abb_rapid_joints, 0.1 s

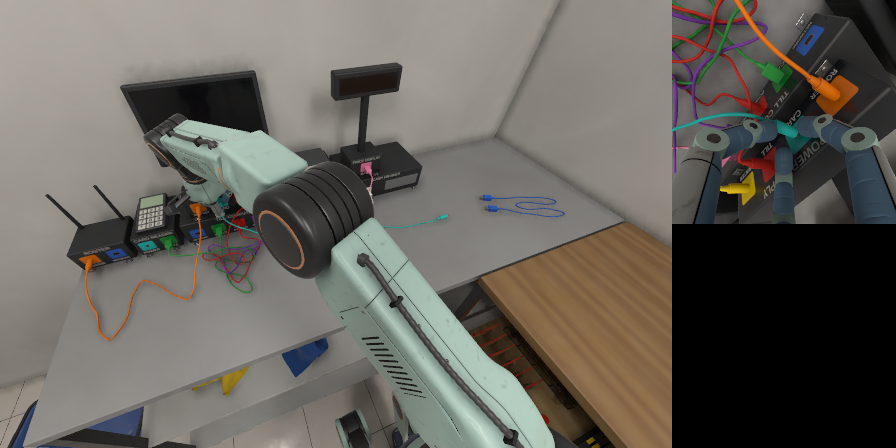R joints -28 42 50 -18 60 28, 650 295 128, 37 -1 -93, 92 11 37, 24, tips 0 -16 145, 20 11 147, -19 11 146. Torso joints 153. Base. Head -21 47. Camera 56 182 603, 64 -24 -73, -35 -94 0
MoveAbsJ [-28.5,42.3,49.9,-18.4,59.6,28.0], vmax, fine, tool0;
g_MoveTo 24.0;
Set_thumb [0.0,-15.6,144.5];
Set_index [19.7,11.0,146.7];
Set_middle [-19.0,10.7,146.3];
Set_torso [153.1];
Set_base [0.0,0.0,0.0];
Set_head [-20.6,47.0];

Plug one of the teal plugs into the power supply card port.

MoveAbsJ [-29.2,43.7,46.1,-19.4,64.5,16.4], vmax, fine, tool0;
g_MoveTo 28.3;
Set_thumb [0.0,-22.1,146.2];
Set_index [19.8,11.1,146.7];
Set_middle [-19.4,10.7,146.2];
Set_base [-0.1,0.0,0.0];
